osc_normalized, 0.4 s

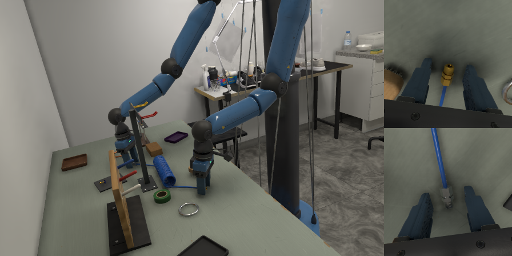R 568 -322 13, -5 9 -99, 88 48 0, 46. L 508 85 13, 5 -9 -99, 88 47 0, 46. Base. Camera 1110 823 622, -58 -73 -36, -74 66 -13

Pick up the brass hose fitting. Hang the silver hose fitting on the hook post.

[0.003, 0.001, -0.002, -0.001, 0.000, -0.004, 0.89, 0.000, 0.000, 0.000, 0.001, -0.009, -0.001, 0.97, 0.000, 0.000, 0.000]
